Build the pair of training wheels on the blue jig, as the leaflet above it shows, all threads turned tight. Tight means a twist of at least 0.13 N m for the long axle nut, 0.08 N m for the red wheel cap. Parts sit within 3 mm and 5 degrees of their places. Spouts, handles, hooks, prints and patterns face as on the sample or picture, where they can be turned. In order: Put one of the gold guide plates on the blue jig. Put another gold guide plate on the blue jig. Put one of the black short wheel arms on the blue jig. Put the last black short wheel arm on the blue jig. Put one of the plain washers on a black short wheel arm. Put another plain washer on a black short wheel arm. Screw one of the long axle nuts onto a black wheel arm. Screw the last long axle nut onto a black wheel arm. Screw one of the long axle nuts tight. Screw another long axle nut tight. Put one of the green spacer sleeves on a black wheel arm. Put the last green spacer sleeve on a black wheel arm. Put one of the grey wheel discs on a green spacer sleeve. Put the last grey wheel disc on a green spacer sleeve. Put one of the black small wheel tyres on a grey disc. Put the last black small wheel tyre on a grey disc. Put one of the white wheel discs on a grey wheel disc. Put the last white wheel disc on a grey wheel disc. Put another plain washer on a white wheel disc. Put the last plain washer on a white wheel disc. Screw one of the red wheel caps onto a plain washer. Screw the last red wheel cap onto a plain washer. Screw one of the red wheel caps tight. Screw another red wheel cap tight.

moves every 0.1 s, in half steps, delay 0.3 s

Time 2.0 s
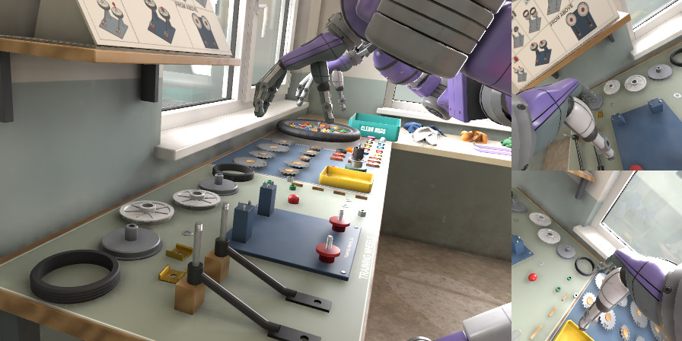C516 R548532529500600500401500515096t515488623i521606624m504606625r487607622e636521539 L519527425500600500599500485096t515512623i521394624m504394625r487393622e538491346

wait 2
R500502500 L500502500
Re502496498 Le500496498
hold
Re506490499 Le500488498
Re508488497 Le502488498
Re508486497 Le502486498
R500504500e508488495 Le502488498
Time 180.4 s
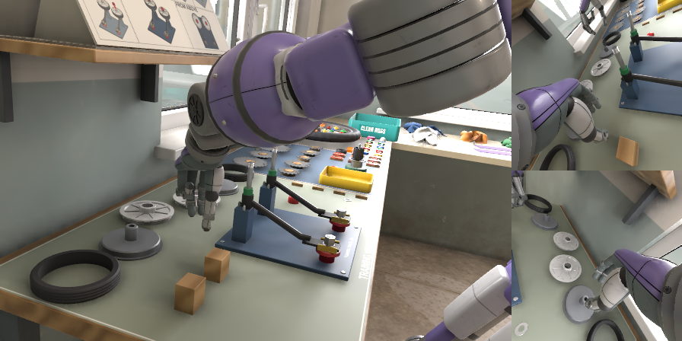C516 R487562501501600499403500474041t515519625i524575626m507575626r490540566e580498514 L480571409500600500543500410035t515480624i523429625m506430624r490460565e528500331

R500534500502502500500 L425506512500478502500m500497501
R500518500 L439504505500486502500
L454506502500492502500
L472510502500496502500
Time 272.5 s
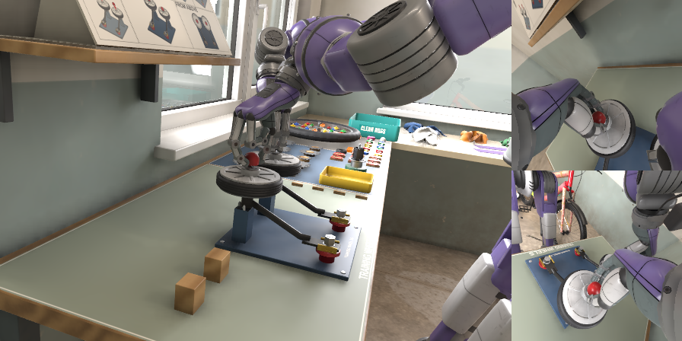C516 R515549462501600501504501400024t515525625i523564625m506563626r490541566e580484500 L502549427501600500588500547022t515473625i524437626m506436626r490460566e540499365

R502502500500594502500t503528490i498488495m499484493e565542510 L500500498502596498500t502473490i497515495m499513495r500500497
R502500500500594502500i498487496m499484493r500500497e557558487 L500500498502594498500r500500497
R500500500500598502500r500500497 L500500498502596498500r500500497
R500500500500596502500i497487495 L500500498500594498500
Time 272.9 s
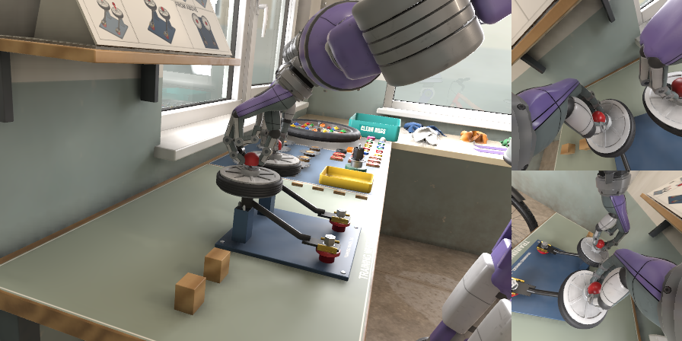C516 R515549462501600501433502426020t515528624i524562625m506563626r490541564e597489510 L503549427501600499596499471018t516470624i524439625m507437624r490460562e535490344

R500498500500584502500r500500497 L500500498502582500500r500499498e471438489
R500498500502574502500r500501497 L498500498502572498500
R500498500502568500500 L498500498500566498500
R500498500500564500500r500501497 L496500500500564500500r500499499
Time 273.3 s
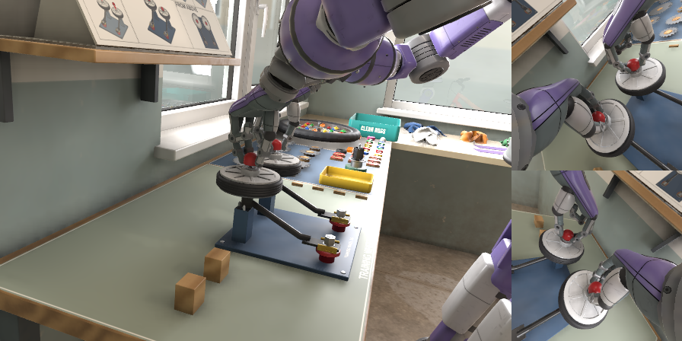C516 R515549462500600500401500486018t515529624i524562625m505563626r490541561e604500504 L503549427500600499555499416018t516470624i524439625m506437625r490460558e531478337

R502500500502564500500 L496500500500562500500
R502500498502564500500 L496498500500564500500
R500500498502574498500t502525491r500501499 L496500500500574498500t500473490r500499499
R500500498500588498500e455518420 L498500502500588498500
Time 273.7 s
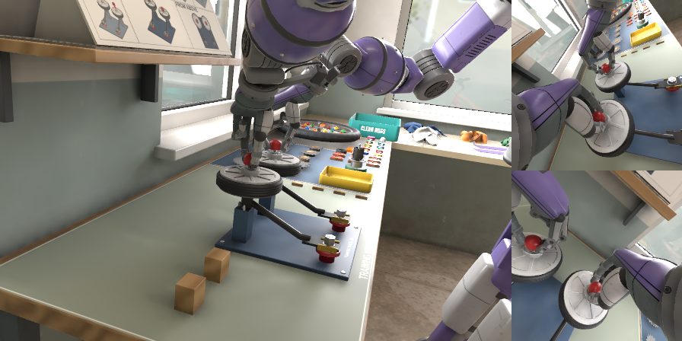C516 R515549462500600500406500535018t516529624i524562625m505563626r490542557e602508493 L503549427500600499509499400018t516471624i524439626m506437625r490458557e527472341

R502498498500576500500 L498498502502576498500
R502498498502538500500 L498498502502538500500
hold
L498498504498502500500
